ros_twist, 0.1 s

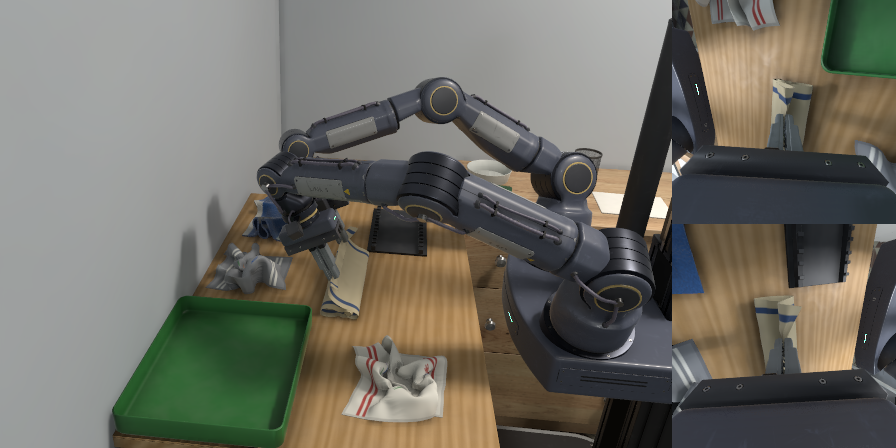R 540 -64 75, -44 0 -90, -90 1 44, 2. L 541 86 75, -44 0 -90, 90 -1 -44, 2. Base. Camera 418 1105 706, 10 -88 -46, -99 -13 2

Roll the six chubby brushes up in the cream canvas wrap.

right_twist: {linear: {x: 0.038, y: -0.001, z: -0.051}, angular: {x: -0.03, y: 0.15, z: 0.00}}
right_gripper: {position: 0.000}
left_twist: {linear: {x: 0.040, y: -0.001, z: -0.049}, angular: {x: 0.01, y: 0.16, z: 0.00}}
left_gripper: {position: 0.000}
cmd_vel: {linear: {x: 0.000, y: 0.000}, angular: {z: 0.00}}
